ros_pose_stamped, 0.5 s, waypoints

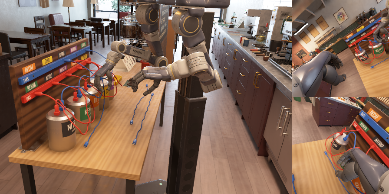R 340 -124 267, -11 16 -98, 99 11 -9, 21, tips 15 29 124, 21 65 126, 4 65 125, -13 65 121, -27 68 109. L 289 270 398, 37 -30 -88, -78 41 -47, 26, tips 15 -26 124, 21 -67 125, 4 -67 125, -12 -68 122, -28 -69 109. Base. Camera 622 1108 734, -36 -85 -37, -93 37 4
right_pose: {position: {x: 0.3402, y: -0.1238, z: 0.2666}, orientation: {x: -0.668, y: -0.738, z: -0.022, w: 0.092}}
right_gripper: {position: 0.0209}
right_thumb: {thumb_x: 0.0151, thumb_y: 0.0291, thumb_z: 0.1242}
right_index: {index_x: 0.0208, index_y: 0.0652, index_z: 0.1256}
right_middle: {middle_x: 0.0040, middle_y: 0.0646, middle_z: 0.1251}
right_ring: {ring_x: -0.0126, ring_y: 0.0653, ring_z: 0.1214}
right_little: {little_x: -0.0274, little_y: 0.0678, little_z: 0.1089}
left_pose: {position: {x: 0.2892, y: 0.2698, z: 0.3983}, orientation: {x: -0.490, y: 0.836, z: -0.232, w: 0.087}}
left_gripper: {position: 0.0264}
left_thumb: {thumb_x: 0.0150, thumb_y: -0.0259, thumb_z: 0.1244}
left_index: {index_x: 0.0211, index_y: -0.0675, index_z: 0.1253}
left_middle: {middle_x: 0.0042, middle_y: -0.0671, middle_z: 0.1252}
left_ring: {ring_x: -0.0124, ring_y: -0.0684, ring_z: 0.1215}
left_little: {little_x: -0.0278, little_y: -0.0694, little_z: 0.1088}
base: {forward: 0.0000, left: 0.0000, turn_left: 0.000}

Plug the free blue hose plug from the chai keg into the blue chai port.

right_pose: {position: {x: 0.3808, y: 0.0101, z: 0.1332}, orientation: {x: -0.834, y: -0.551, z: -0.002, w: 0.002}}
right_gripper: {position: 0.0212}
right_thumb: {thumb_x: 0.0154, thumb_y: 0.0285, thumb_z: 0.1247}
right_index: {index_x: 0.0208, index_y: 0.0653, index_z: 0.1251}
right_middle: {middle_x: 0.0040, middle_y: 0.0651, middle_z: 0.1243}
right_ring: {ring_x: -0.0126, ring_y: 0.0652, ring_z: 0.1214}
right_little: {little_x: -0.0274, little_y: 0.0676, little_z: 0.1089}
left_pose: {position: {x: 0.2896, y: 0.2702, z: 0.3980}, orientation: {x: -0.490, y: 0.836, z: -0.232, w: 0.087}}
left_gripper: {position: 0.0266}
left_thumb: {thumb_x: 0.0154, thumb_y: -0.0259, thumb_z: 0.1244}
left_index: {index_x: 0.0211, index_y: -0.0681, index_z: 0.1251}
left_middle: {middle_x: 0.0042, middle_y: -0.0668, middle_z: 0.1252}
left_ring: {ring_x: -0.0123, ring_y: -0.0688, ring_z: 0.1212}
left_little: {little_x: -0.0281, little_y: -0.0698, little_z: 0.1087}
base: {forward: 0.0000, left: 0.0001, turn_left: 0.000}
